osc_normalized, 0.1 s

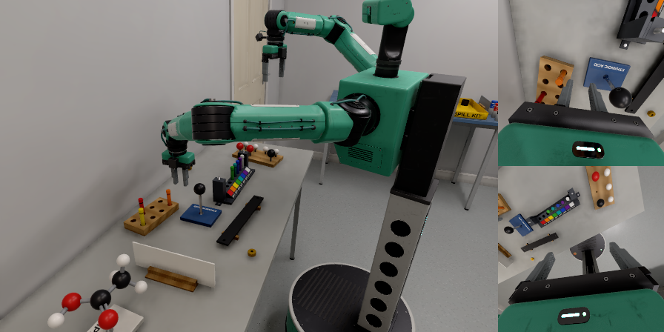R 487 9 476, 0 0 -100, 0 -100 0, 110. L 600 446 133, 0 -1 -100, -95 -31 0, 32. Base. Camera -215 1117 722, 53 -72 -45, -80 -60 2

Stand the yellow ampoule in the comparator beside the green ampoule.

[0.000, 0.000, 0.000, 0.000, 0.000, 0.000, -1.00, 0.018, 0.171, -0.007, 0.000, 0.000, 0.000, 0.42, 0.000, 0.000, 0.000]
